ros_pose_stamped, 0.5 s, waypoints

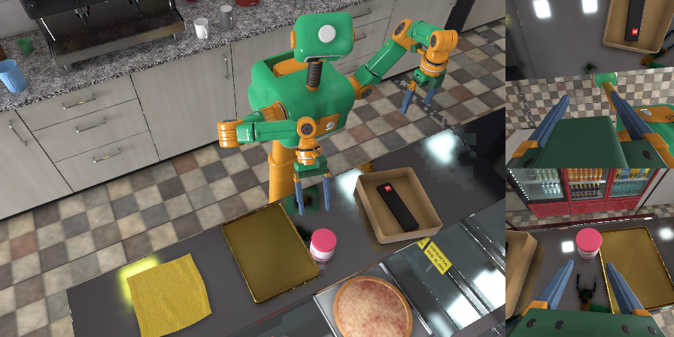R 411 -197 1260, 59 -15 -79, -25 -97 0, 63. L 273 233 1346, 0 0 -100, 0 -100 0, 80. Camera 854 -570 2183, -56 24 -80, 43 90 -3
right_pose: {position: {x: 0.4110, y: -0.1968, z: 1.2596}, orientation: {x: 0.939, y: -0.119, z: 0.322, w: 0.039}}
right_gripper: {position: 0.0634}
left_pose: {position: {x: 0.2731, y: 0.2332, z: 1.3463}, orientation: {x: 1.000, y: 0.000, z: -0.002, w: 0.001}}
left_gripper: {position: 0.0800}

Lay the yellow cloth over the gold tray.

right_pose: {position: {x: 0.4123, y: -0.3839, z: 1.2324}, orientation: {x: 0.920, y: -0.166, z: 0.350, w: 0.068}}
left_pose: {position: {x: 0.2729, y: 0.2327, z: 1.3465}, orientation: {x: 1.000, y: 0.000, z: -0.001, w: 0.000}}
